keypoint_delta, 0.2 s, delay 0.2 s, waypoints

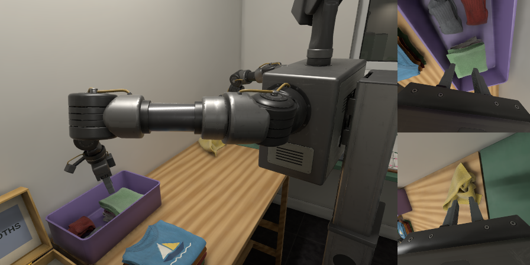R 111 525 1476, -47 86 -22, 47 45 76, 25. L -328 493 769, 12 98 17, -45 -10 89, 40. Base. Camera 662, -2 37 93, 100 4 0

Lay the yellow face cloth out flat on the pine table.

R506527504465478515477490495 L500500500 B500500500
